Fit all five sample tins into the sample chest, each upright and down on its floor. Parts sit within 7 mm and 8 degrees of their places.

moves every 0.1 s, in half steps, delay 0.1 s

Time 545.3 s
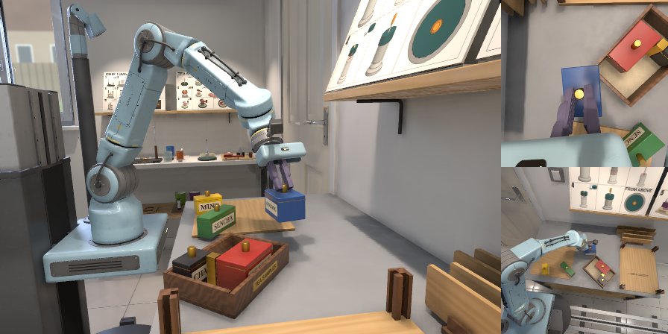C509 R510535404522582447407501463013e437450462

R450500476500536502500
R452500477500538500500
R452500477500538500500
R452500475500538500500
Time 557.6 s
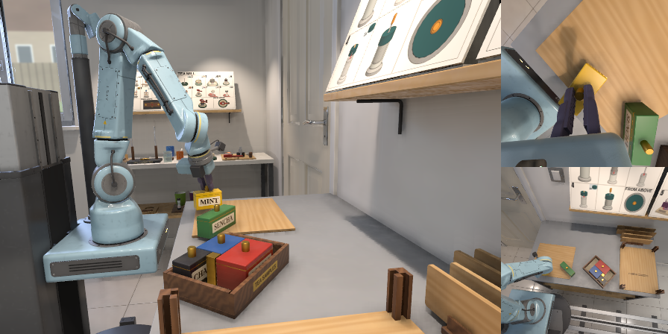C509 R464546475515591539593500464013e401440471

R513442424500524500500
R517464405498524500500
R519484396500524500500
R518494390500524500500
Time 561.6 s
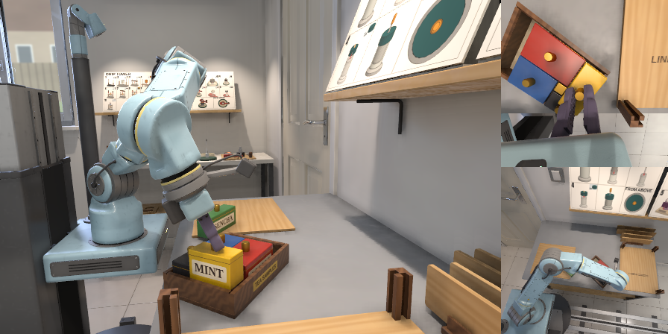C509 R484547364539592509530497405013e456472435

R500510498e510510500
R500512498e506506499
R500510498
R500510498
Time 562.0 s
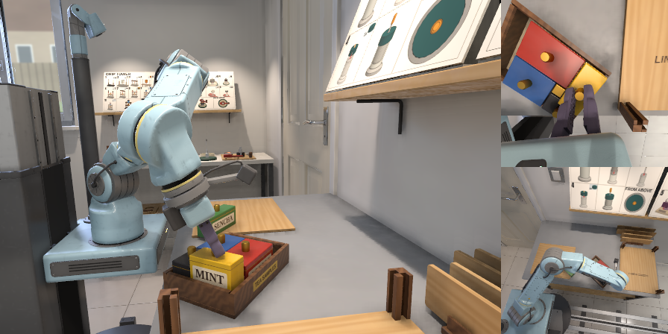C509 R484549364539591509530497405013e458474434

R500510498
R498512498
R498512498
R498512498
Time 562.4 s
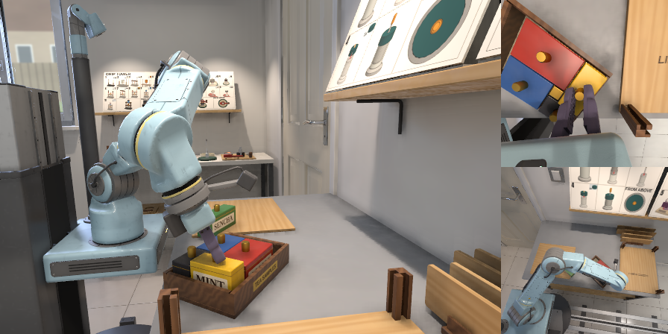C509 R484552364539591510530497405013e459475434

R500512498
R500510498
R500510498
hold
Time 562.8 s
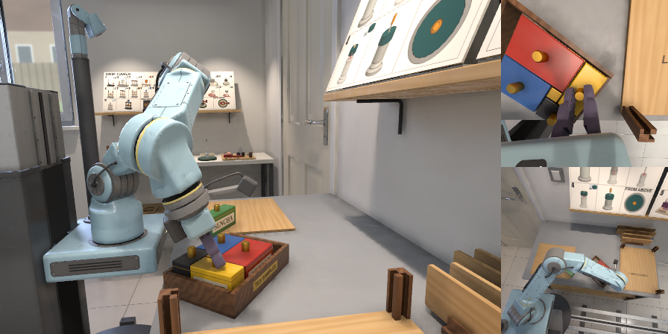C509 R484554364539591510530497405013e459476433

R500500500
hold
hold
hold
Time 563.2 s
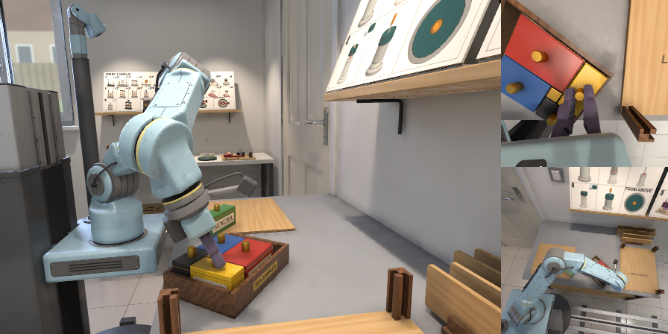C509 R484554364539592509530497405013e459476433

R500500500500500500500
hold
R500500498500500500514
R500500498498500500513
R500498498498500500514
R502496498500500500500
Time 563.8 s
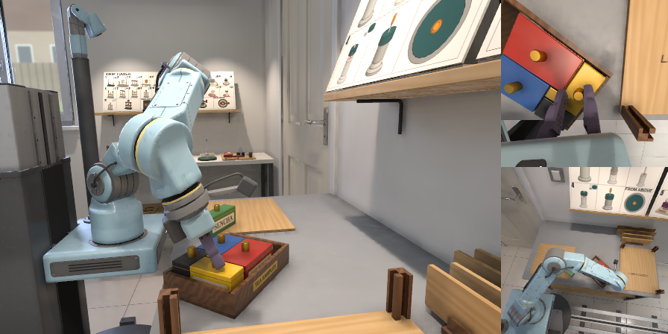C509 R484554363539592509530496405027e459476433

R502488498500500500504
R502470498
R499458513
R494462548502498498500
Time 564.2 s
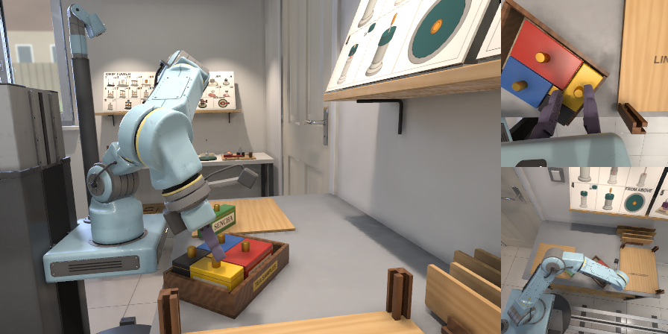C509 R484548364539592509530496405034e458473435

R493474583503496495500
R490488598503494495500
R489496602505494495500
R487498605505494495500
